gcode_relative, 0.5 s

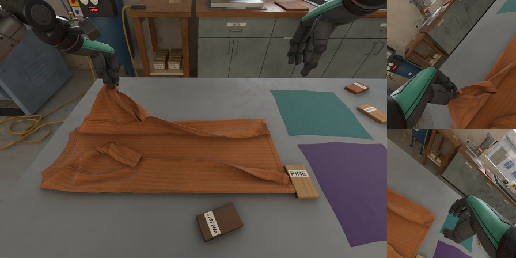R 545 -238 1069, -1 0 -100, 100 0 -1, 40, tips 15 19 124, 21 74 125, 4 74 125, -13 75 122, -28 76 109. L 615 232 980, 0 0 -100, -94 34 0, 0, tips 15 -38 125, 22 -51 126, 4 -49 126, -13 -47 122, -28 -49 109. Base. Head 0 35. Camera 167 0 1246, 70 0 -71, 0 -100 0

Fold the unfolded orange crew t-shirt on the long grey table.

T2 G91 G1 X56.4 Y3.7 Z-1.3 A-0.1 B0.0 C-1.9 S0.0
